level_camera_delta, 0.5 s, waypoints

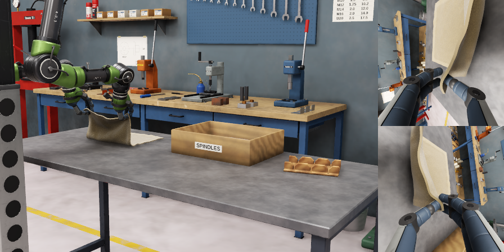R -268 309 2050, 11 59 80, 38 -77 52, 0, tips 0 -7 145, 12 4 147, -12 4 148. L -467 310 2195, 45 64 62, -38 77 -51, 0, tips 0 10 145, 12 -5 148, -12 -5 147. Base. Camera 458, 0 17 99, 100 0 0

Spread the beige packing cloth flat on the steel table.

R466561452494502502501t500524487i500481490m500479489 L466561452495500503500t500477488i500520490m500520490 B500500500
